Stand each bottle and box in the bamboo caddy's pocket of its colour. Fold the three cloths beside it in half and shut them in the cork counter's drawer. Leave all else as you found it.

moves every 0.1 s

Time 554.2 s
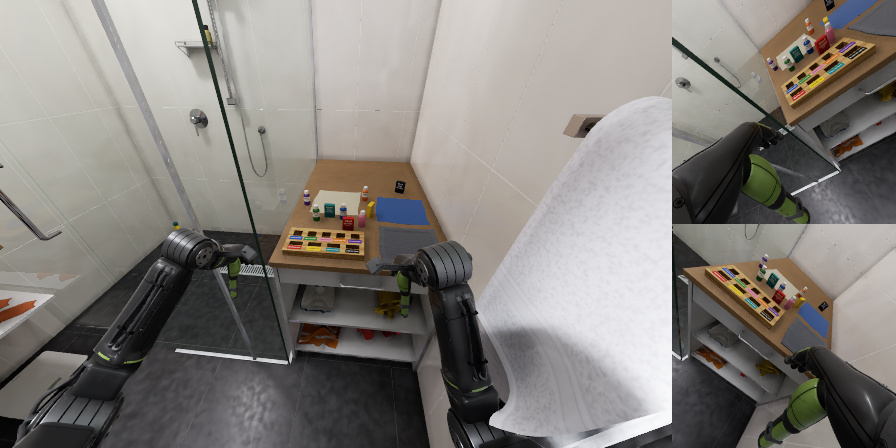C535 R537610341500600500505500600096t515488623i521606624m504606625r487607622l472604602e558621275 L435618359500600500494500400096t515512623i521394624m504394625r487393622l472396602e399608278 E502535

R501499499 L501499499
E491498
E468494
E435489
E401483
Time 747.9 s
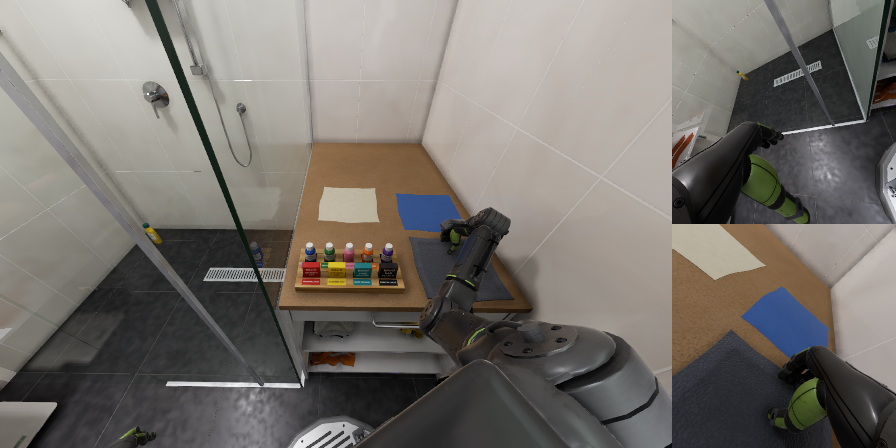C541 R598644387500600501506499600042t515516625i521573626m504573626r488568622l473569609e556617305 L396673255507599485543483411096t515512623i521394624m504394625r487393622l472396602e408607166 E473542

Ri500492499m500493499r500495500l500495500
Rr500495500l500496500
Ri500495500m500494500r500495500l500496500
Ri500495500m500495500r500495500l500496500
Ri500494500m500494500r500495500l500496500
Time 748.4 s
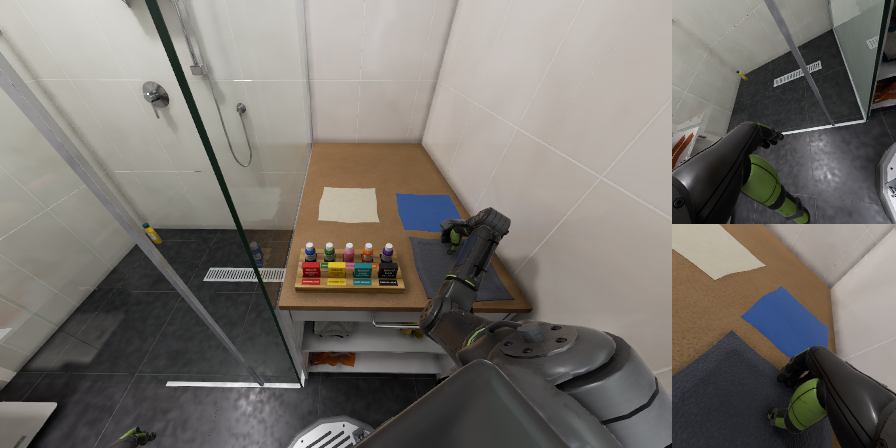C541 R598644387500600501506499600036t515516625i521566626m504567626r488560622l472562609e556617305 L396673255507599485543483411096t515512623i521394624m504394625r487393622l472396602e408607166 E473542

Ri500493499m500493499r500494500l500496500
Ri500492499m500496499r500494500l500496500
Ri500493499m500499499r500494500l500496500
Ri500494499r500494500l500495500
Rt500507499i500497499m500499499r500501500l500500501
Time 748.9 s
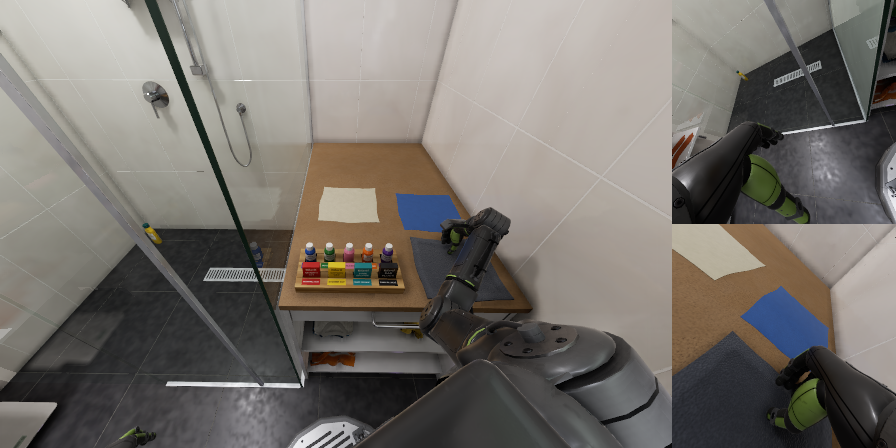C541 R598644387500600501506499600032t515516625i521561626m504564625r487552622l472555609e556617305 L396673255507599485543483411096t515512623i521394624m504394625r487393622l472396602e408607166 E473542

Rt501520497i499491497m501495499r500504499l500502500
Rt502532492i499485495m501492498
R499503499t503537487i499480492m501489496r500501500
R499503499t503527489i499484494m500490497r500498501l500498500
Ri498485494m500491497r500497501l500496500
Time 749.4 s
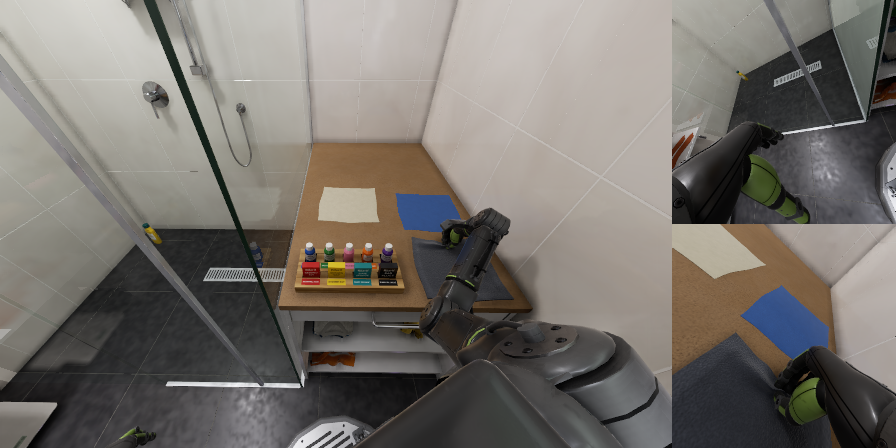C541 R598645386500600500506500600001t516538621i522553624m505556623r488554621l472557609e556617305 L396672255507599485543483411096t515512623i521394624m504394625r487393622l472396602e408607166 E473542

R499503499t502521491r500497500
Rt503523490i499483493m500493498r500497500l501496500
Ri502482493m500493498r500497500l501497500
Rt504524490i500481493m500492498r500497500l500496500
Rt503525489i496481493r500498500l500497500
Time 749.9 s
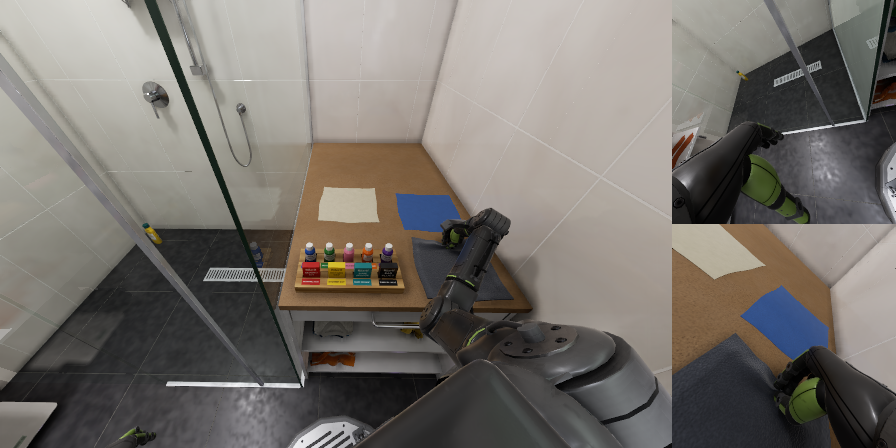C541 R598644387500600501506499600000t516538622i522551625m504552623r488548622l472551609e556617305 L396672255507599485543483411096t515512623i521394624m504394625r487393622l472396602e408607166 E473542

Rt503526488i497481492m501492497
Rt504528487i497480491m501492497
Rt504529487m501492497
Ri497480490
Rt504531486i497480490m501491496
R499504498
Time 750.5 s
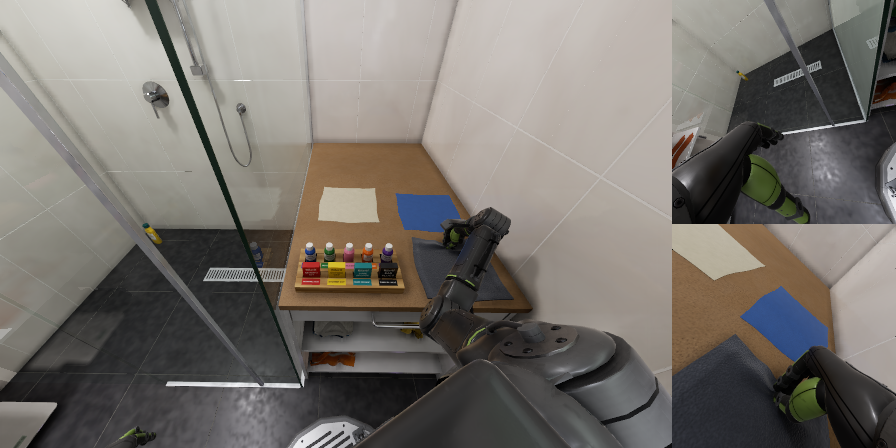C541 R598644387500600501506499600000t516537623i522550625m504550625r488547622l472549609e556617305 L396673255507599485543483411096t515512623i521394624m504394625r487393622l472396602e408607166 E473542

hold
Rt504531485m501490495
hold
hold
hold
R499498498500500500500
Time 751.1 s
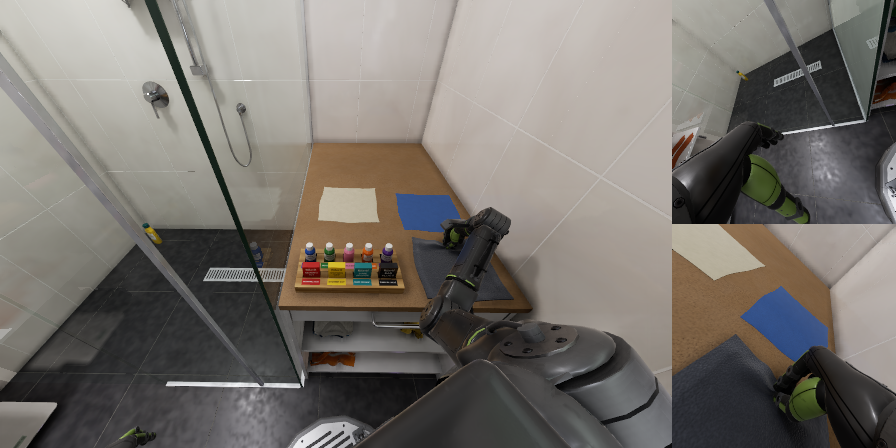C541 R598644387500600501506499600000t516537623i522550626m506550625r488547622l472549609e556617305 L396673255507599485543483411096t515512623i521394624m504394625r487393622l472396602e408607166 E473542

R499495495
R499490493501499500500
R499483492503499500500
R499481490503500500500
R499483489503500500500
